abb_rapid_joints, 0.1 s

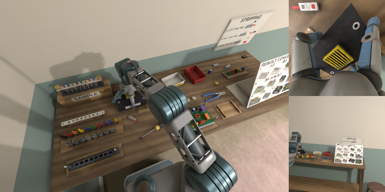R joints -57 -49 54 56 0 70 16, 14 634 49, 0 0 -100, 2 100 0, 124, tips 0 -67 158, 111 0 149, 0 77 157, -107 0 150. Torso joints 578. Base. Head 70 58. Camera -36 228 695, 18 50 -85, 94 -34 0
MoveAbsJ [-56.8,-48.8,53.7,56.5,0.4,69.8,16.2], vmax, fine, tool0;
g_MoveTo 124.3;
Set_thumb [0.0,-66.5,158.3];
Set_index [111.3,0.0,148.7];
Set_middle [0.0,76.8,157.3];
Set_ring [-107.2,0.0,150.4];
Set_torso [577.7];
Set_base [0.0,0.0,0.0];
Set_head [69.9,58.0];

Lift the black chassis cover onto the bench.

MoveAbsJ [-56.8,-48.7,54.0,56.5,0.2,69.6,16.3], vmax, fine, tool0;
g_MoveTo 123.1;
Set_thumb [0.0,-67.1,158.3];
Set_index [110.3,0.0,148.7];
Set_middle [0.0,78.4,157.2];
Set_ring [-106.4,0.0,150.3];
Set_head [69.8,58.0];
